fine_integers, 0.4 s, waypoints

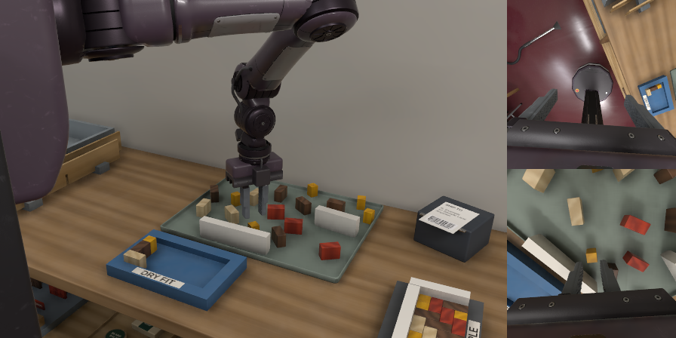R 235 -552 930, 0 0 -100, -12 -99 0, 27. L 373 42 1257, 0 0 -100, 0 -100 0, 110. Base. Camera -606 -36 1470, 78 -48 -41, -52 -86 1
23538,-55155,92973,-31345,1937,64,2735,37338,4159,125663,-31388,-10,41,11000,0,0,0

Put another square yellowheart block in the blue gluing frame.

23623,-55303,89314,-31373,1539,74,2735,37330,4153,125669,-31398,-10,21,11000,0,0,-1
